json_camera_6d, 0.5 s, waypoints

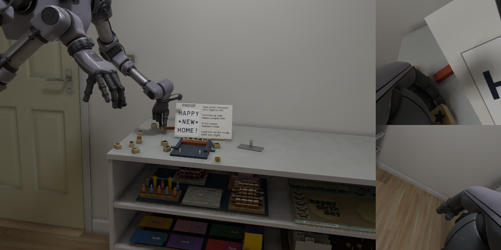R -229 -67 1034, -3 97 26, 90 14 -40, 96, tips 15 -12 123, 26 105 124, 5 106 125, -16 106 122, -40 102 103. L -123 9 1952, 2 100 5, 27 4 -96, 28, tips 15 -26 124, 22 -69 125, 5 -68 125, -11 -40 62, -27 -38 56. Base. Camera 558, 4 -96 -26
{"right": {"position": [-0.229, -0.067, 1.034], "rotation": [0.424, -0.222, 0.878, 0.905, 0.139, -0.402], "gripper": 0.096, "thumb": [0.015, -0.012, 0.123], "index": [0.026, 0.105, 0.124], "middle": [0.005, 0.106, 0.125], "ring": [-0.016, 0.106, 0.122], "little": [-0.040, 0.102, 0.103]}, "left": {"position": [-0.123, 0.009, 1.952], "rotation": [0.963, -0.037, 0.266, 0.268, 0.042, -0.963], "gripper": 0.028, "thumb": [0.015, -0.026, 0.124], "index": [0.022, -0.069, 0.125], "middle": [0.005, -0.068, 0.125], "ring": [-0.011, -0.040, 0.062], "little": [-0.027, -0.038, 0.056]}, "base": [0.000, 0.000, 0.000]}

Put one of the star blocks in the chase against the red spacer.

{"right": {"position": [-0.229, -0.067, 1.034], "rotation": [0.424, -0.222, 0.878, 0.905, 0.139, -0.402], "gripper": 0.096, "thumb": [0.015, -0.012, 0.123], "index": [0.026, 0.105, 0.124], "middle": [0.005, 0.106, 0.125], "ring": [-0.016, 0.106, 0.122], "little": [-0.040, 0.102, 0.103]}, "left": {"position": [-0.121, -0.025, 1.943], "rotation": [0.963, -0.035, 0.267, 0.268, 0.042, -0.963], "gripper": 0.013, "thumb": [0.016, -0.032, 0.123], "index": [0.022, -0.066, 0.125], "middle": [0.005, -0.063, 0.124], "ring": [-0.011, -0.041, 0.057], "little": [-0.027, -0.038, 0.053]}, "base": [0.000, 0.000, 0.000]}
